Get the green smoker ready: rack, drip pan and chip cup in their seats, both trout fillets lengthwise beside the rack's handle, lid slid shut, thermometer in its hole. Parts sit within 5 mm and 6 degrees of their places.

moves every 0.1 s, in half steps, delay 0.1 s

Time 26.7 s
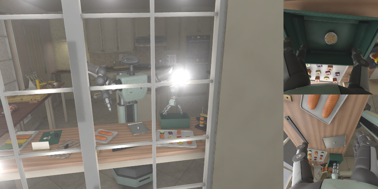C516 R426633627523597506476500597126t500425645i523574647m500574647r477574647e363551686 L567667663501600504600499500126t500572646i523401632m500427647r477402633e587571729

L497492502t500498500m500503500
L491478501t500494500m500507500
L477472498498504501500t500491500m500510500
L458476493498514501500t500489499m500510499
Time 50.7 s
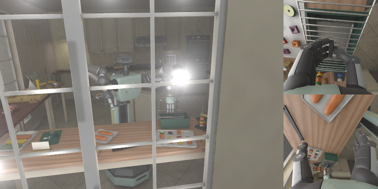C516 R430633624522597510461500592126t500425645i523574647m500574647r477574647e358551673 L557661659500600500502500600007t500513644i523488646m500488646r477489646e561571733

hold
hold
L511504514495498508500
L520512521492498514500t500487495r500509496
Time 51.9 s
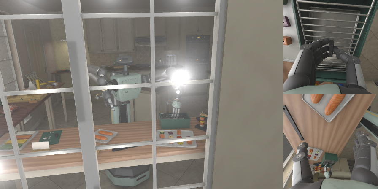C516 R430633624522597510461500592126t500425645i523574647m500574647r477574647e358551673 L568673662486599495500505600007t500513644i523488646m500489646r477489646e571581740

L494518501499500479500
L495516503501500483500
L498508504501500490500
hold
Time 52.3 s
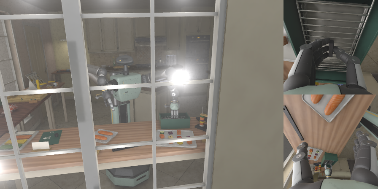C516 R430633624522597510461500592126t500425645i523574647m500574647r477574647e358551673 L567678663500600496501504600007t500513644i523488646m500489646r477489646e570581737

hold
L499500503t500490495i500505498m500505498r500506497
Lt500497498i500502499m500502499r500502499
Lt500501500i500499500m500499500r500499500
hold
Lt500501500i500499500m500499500r500499500
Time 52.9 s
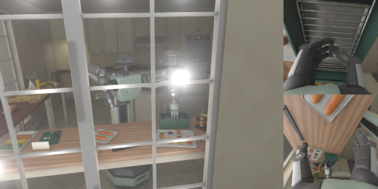C516 R430633624522597510461500592126t500425645i523574647m500574647r477574647e358551673 L567678663500600496501504600010t500515644i523487646m500487646r477488646e570581737

Lt500501500i500499500m500499500r500499500
Lt500503500i500497500m500497500r500497500
Lt500506500i500495500m500495500r500494500
hold
Lt500503500
hold
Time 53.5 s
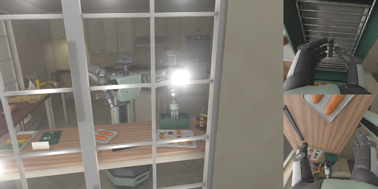C516 R430633624522597510461500592126t500425645i523574647m500574647r477574647e358551673 L567678663500600496501504600020t500520644i523483646m500483646r477483646e570581737

Lm500499500
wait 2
L502484503t500504500i500495500m500495500r500495500e494488499
L501468502t500508500i500492500m500492500r500492500e491478501
L496448500t500511500i500489500m500489500r500489500
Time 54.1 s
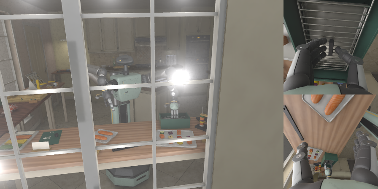C516 R430633624522597510461500592126t500425645i523574647m500574647r477574647e358551673 L567676662500600495501505600024t500522644i523480646m500480646r477480646e569580737

L487438499500498500500t500512500i500488500m500488500r500488500
L464438485500490500500t500510500i500490500m500491500r500491500
L441452473503482501500
L423472463506478501500
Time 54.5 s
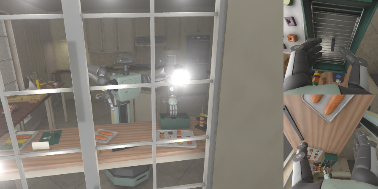C516 R430633625522597510461500592126t500425645i523574647m500574647r477574647e358551673 L562663660500600496495504600048t500533645i523467646m500468646r477467647e566574737

L418492459504478500500e449502442
L423500463503480501500e445492450
L431500470503482501500e447492457
L450500480501486502500e462500465
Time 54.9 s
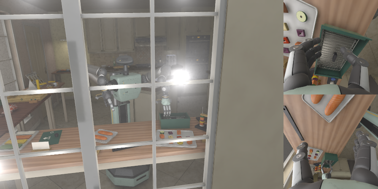C516 R430633624522597510461500592126t500425645i523574647m500574647r477574647e358551673 L544662651500600499480501598052t500536644i523466646m500466646r477466646e556572726

L465500486500490500500e475506475
L485500495
hold
hold
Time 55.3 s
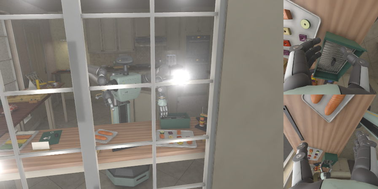C516 R430633624522597510461500592126t500425645i523574647m500574647r477574647e358551673 L538662648501600500474500596052t500536644i523466646m500466646r477466646e550572722

L499498503
hold
B499498494
B497495482
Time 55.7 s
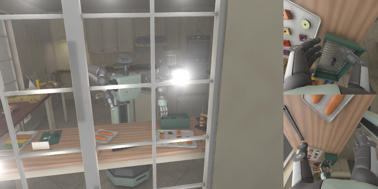C516 R430633624522597510461500592126t500425645i523574647m500574647r477574647e358551673 L537662648500600500474500597052t500536644i523466646m500466646r477466646e550572722

B495491469
L495496503500500500500 B493487458
B491484449
B489482440
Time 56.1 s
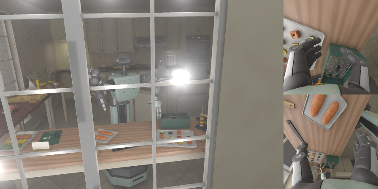C516 R411633626523597507471500596126t500425645i523574647m500574647r477574647e346551680 L520662639500600500484500599052t500536644i523466646m500466646r477466646e542572712

B488481433
B487480428
B486479426
B486478425
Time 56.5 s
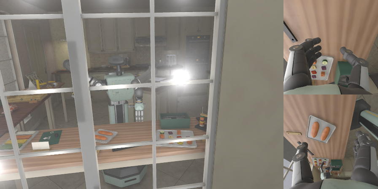C516 R372633636524597502492500600126t500425645i523574647m500574647r477574647e322551701 L482662625500600500505500600052t500536644i523466646m500466646r477466646e520572693

B487479427
B487480429
B488481436
B490483444
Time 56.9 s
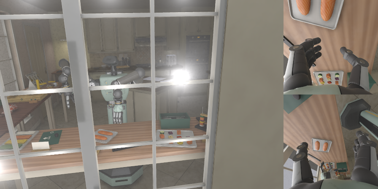C516 R335633654524597497514500599126t500425645i523574647m500574647r477574647e301551730 L440662620500600500527500596052t500536644i523466646m500466646r477466646e492572678

B492486453
B494490463
B496494476
B498497489
